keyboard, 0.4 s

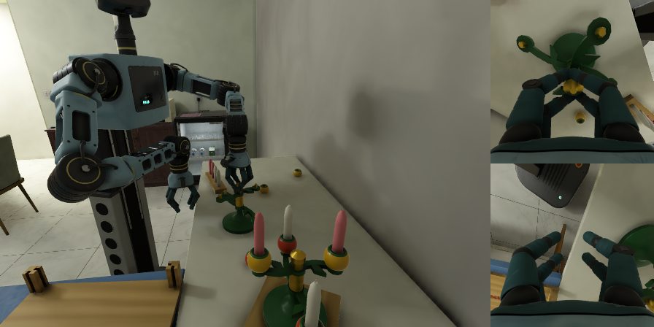R -230 435 751, -1 100 0, 92 1 40, 30, tips 19 -23 131, 19 23 131, -19 23 131, -19 -23 131. L -30 376 774, 0 100 -1, -85 1 53, 0, tips 20 2 128, 19 -9 131, -19 -1 126, -19 9 130. Base. Camera 532, -1 35 94, 100 2 0

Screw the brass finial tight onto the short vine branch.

R> x1 L> e1 thumb 0 10 8 index 0 -26 15 middle 0 -16 13 ring 0 18 14
